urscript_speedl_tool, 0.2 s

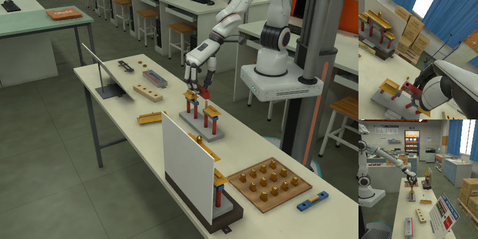R 75 594 1228, -2 100 -3, -88 -3 -47, 15, tips 22 47 177, 33 83 178, 9 83 177, -14 61 80, -31 59 73. Base. Camera 781, -1 52 86, 100 2 0

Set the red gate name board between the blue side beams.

speedl(in_tool([-0.001, 0.001, 0.018, 0.00, 0.00, 0.00]), a=5)
rq_move(254)
set_thumb([0.000, 0.000, 0.000])
set_index([0.000, 0.000, 0.000])
set_middle([0.000, 0.000, 0.000])
set_ring([0.000, 0.000, 0.000])
set_little([0.000, 0.000, 0.000])
set_base([0.000, 0.000, 0.00])
